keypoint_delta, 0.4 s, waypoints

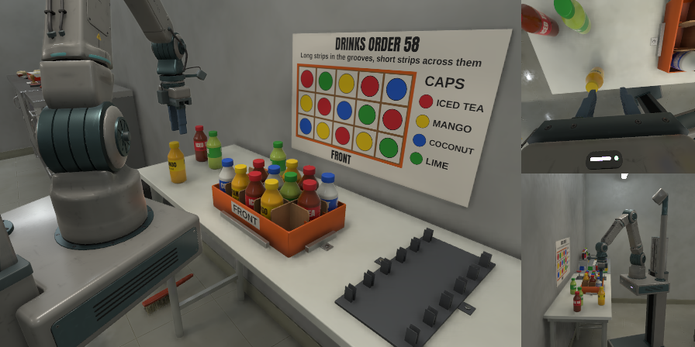R -247 251 943, 0 100 -1, 62 -1 -78, 43. Base. Camera 434, -1 39 92, 100 2 0

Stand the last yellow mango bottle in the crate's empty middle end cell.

R472523527500500501500501501 B500500500
